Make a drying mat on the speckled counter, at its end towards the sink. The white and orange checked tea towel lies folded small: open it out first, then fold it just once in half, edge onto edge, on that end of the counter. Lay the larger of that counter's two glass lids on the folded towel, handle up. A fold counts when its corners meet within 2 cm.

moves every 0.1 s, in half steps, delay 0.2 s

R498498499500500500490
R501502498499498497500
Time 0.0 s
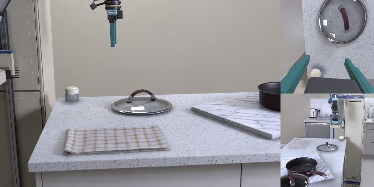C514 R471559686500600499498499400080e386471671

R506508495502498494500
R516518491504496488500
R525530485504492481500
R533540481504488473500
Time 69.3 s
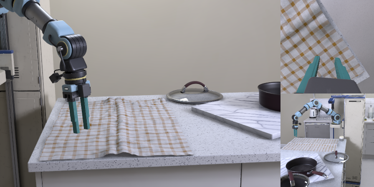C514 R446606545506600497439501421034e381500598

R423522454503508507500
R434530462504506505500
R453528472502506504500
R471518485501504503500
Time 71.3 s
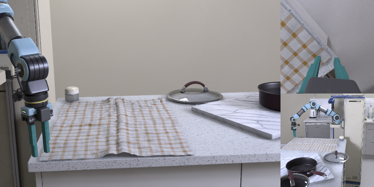C514 R423619532501600501433502426030e372507588

R500510500
hold
hold
hold
R501500503500500500494
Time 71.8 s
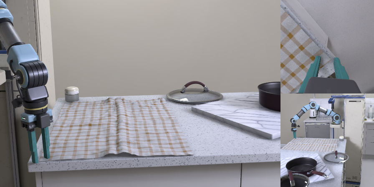C514 R423622532501600502433502426030e373509588

R504500505500500500487
R504500508
R504500508500500500490
R504500508
R504500508500500500494
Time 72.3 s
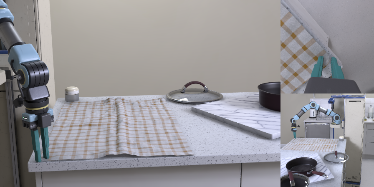C514 R424622533502600502433503426011e373509588

R506500509500500500495
R506500509500500500495
R505500506
hold
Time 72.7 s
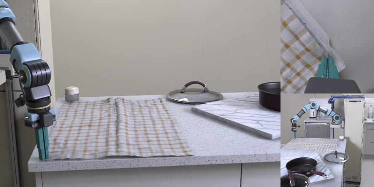C514 R425622534502600502433503426002e374508589

hold
hold
hold
hold
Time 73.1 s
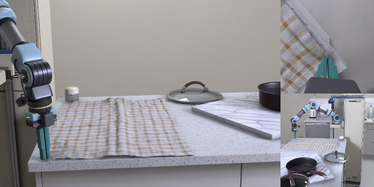C514 R426622534502600502433503426002e374508589

hold
R503488507498498499500
R505474513498494499500
R512450525500488500500
R518428534500484500500
R522412542499480502500
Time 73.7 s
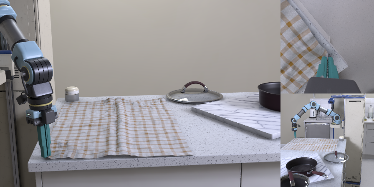C514 R427617537502600502436503423002e374504591

R521412544499478502500
R514444532500486500500
hold
hold
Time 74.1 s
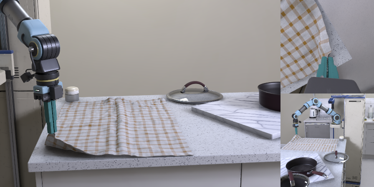C514 R431601545501600501447501415002e372494599

hold
hold
hold
R498498499
hold
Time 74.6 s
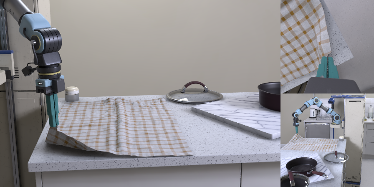C514 R431600545502600501447502415002e372494599

hold
hold
R509460526500490500500
R519422550500480500500
R522408564498476499500
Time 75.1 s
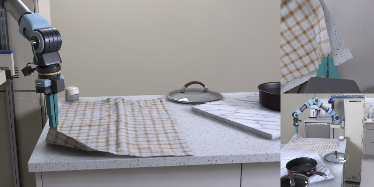C514 R433595548502600501451502413002e372492600

R519416567500476500500
R519418571500476500500
R518420576500476500500
R516424579500476500500
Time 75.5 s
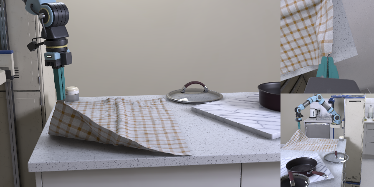C514 R437579561502600501466501406002e369481611

R513430582502476501500
R512436588502476501500
R511442593500476500500
R508450598500476500500
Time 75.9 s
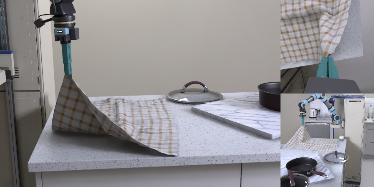C514 R440564579501600501483501401002e366473623

R505458601500478500500
R501468603500478500500e480474547
R497478605500476500500
R495488606502476501500
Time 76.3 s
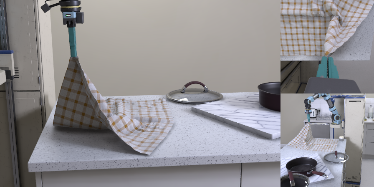C514 R442554601501600501500501400002e361466635

R494498608502476501500
R491510608500476500500
R487520606500478500500
R483530602500478500500
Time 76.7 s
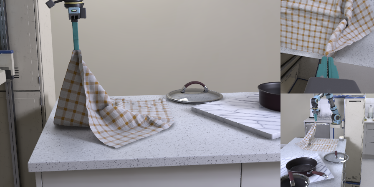C514 R440554624501600501519501402002e357462645

R480538598500476500500
R479548593500476500500
R477556589500476500500
R476562583500476500500
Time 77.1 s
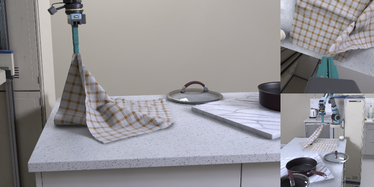C514 R436563646500600500535500406002e355460652

R474566579500478500500
R473572574502478501500
R472576568500476500500
R471582563500476500500
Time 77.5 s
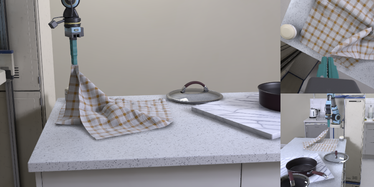C514 R431578663500600500551500414002e359461653

R470584557500478500500
R470582550500478500500
R473576542500480500500e559524495
R483546525501488498500
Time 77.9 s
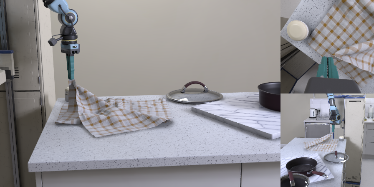C514 R425596676500600500565500424002e370465652

R494514508
hold
hold
hold
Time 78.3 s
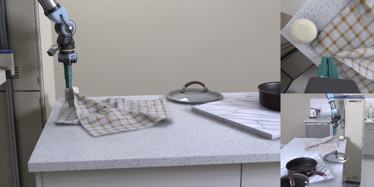C514 R423602679500600500569500428002e375467652

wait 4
R498508503500498500500
R493518510500494500500
R487532515500490500500
R482544522500488500500
R482548526500488500500
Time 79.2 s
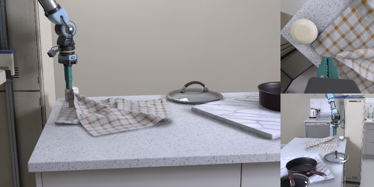C514 R422605681500600500571500430002e379468653

R482546526500488500500
R486536520500490500500
R491524513500494500500
R494512505
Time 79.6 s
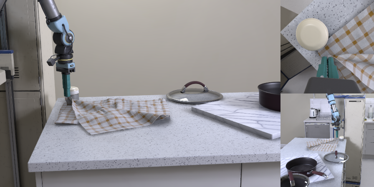C514 R418615686500600500577500437002e387473658

hold
hold
hold
R500498500500500500516
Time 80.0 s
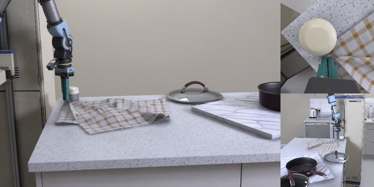C514 R417618687500600500578500438002e389473659

hold
hold
hold
hold
hold
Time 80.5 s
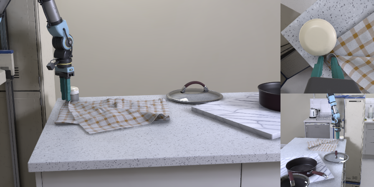C514 R417618687500600500578500438018e389473659

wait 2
R496496502
R490490508
R486480510
R485466511
R487462508
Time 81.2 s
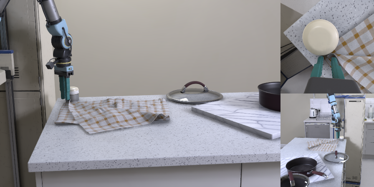C514 R416616689500600500578500438018e386472660

R493468503
R498480499
hold
R499498502
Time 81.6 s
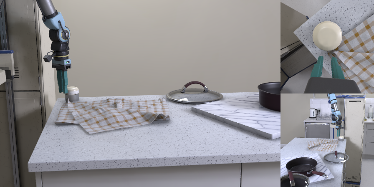C514 R414609690500600500578500438018e380468658

hold
R500498500
R502496494500502500516
R506494485500504500500
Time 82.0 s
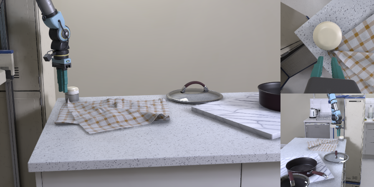C514 R414609690500600500578500438018e380468658

R512490465500510500500
R520484443500520500500
R528484425500526500500
R533488414500530500500
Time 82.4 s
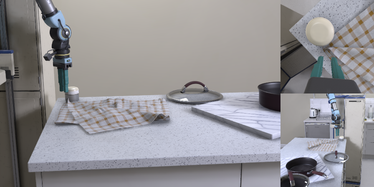C514 R417607682500600500573500431018e377467654

R536494406500532500500
R535498405500530500500
R535498405498530499500
R536498406498532499500
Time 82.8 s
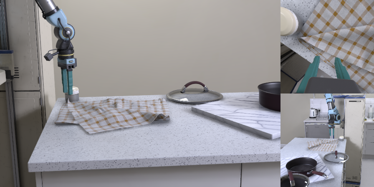C514 R425605663500600501555501417034e375468646

R536498406500532500500e505516455
R535500405500532500500e506518453
R535498405498532499500
R536498406498530499500
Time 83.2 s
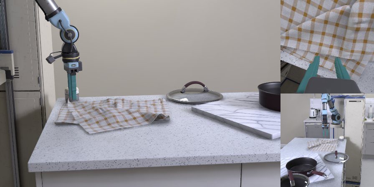C514 R432605642500600501533501406034e376472636

R536498406500530500500
R536500406500532500500
R536500406498532499500
R535498407498532499500
